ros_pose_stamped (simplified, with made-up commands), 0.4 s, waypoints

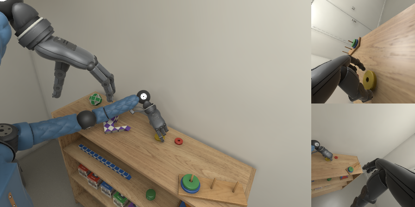R 409 69 484, 3 0 -100, 100 0 3, 96, tips 17 -13 122, 29 106 123, 6 107 125, -18 107 121. L 708 384 26, 40 2 -92, -23 97 -8, 39, tips 17 -9 123, 27 -85 125, 6 -44 75, -13 -40 67. Camera 482 -347 724, 20 81 -55, 98 -19 8
right_pose: {position: {x: 0.4090, y: 0.0686, z: 0.4836}, orientation: {x: 0.707, y: 0.707, z: 0.010, w: 0.008}}
right_gripper: {position: 0.0960}
right_thumb: {thumb_x: 0.0168, thumb_y: -0.0127, thumb_z: 0.1219}
right_index: {index_x: 0.0291, index_y: 0.1060, index_z: 0.1235}
right_middle: {middle_x: 0.0056, middle_y: 0.1070, middle_z: 0.1246}
right_ring: {ring_x: -0.0180, ring_y: 0.1068, ring_z: 0.1211}
left_pose: {position: {x: 0.7079, y: 0.3837, z: 0.0259}, orientation: {x: -0.122, y: 0.971, z: -0.013, w: 0.206}}
left_gripper: {position: 0.0393}
left_thumb: {thumb_x: 0.0171, thumb_y: -0.0087, thumb_z: 0.1235}
left_index: {index_x: 0.0270, index_y: -0.0851, index_z: 0.1249}
left_middle: {middle_x: 0.0056, middle_y: -0.0440, middle_z: 0.0750}
left_ring: {ring_x: -0.0131, ring_y: -0.0404, ring_z: 0.0666}

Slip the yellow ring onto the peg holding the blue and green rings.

right_pose: {position: {x: 0.4083, y: 0.0682, z: 0.4836}, orientation: {x: 0.708, y: 0.706, z: 0.008, w: 0.010}}
left_pose: {position: {x: 0.7073, y: 0.3840, z: 0.0196}, orientation: {x: -0.125, y: 0.970, z: -0.007, w: 0.207}}
left_gripper: {position: 0.0317}
left_thumb: {thumb_x: 0.0170, thumb_y: -0.0127, thumb_z: 0.1235}
left_index: {index_x: 0.0267, index_y: -0.0800, index_z: 0.1248}
left_middle: {middle_x: 0.0056, middle_y: -0.0437, middle_z: 0.0745}
left_ring: {ring_x: -0.0131, ring_y: -0.0404, ring_z: 0.0667}
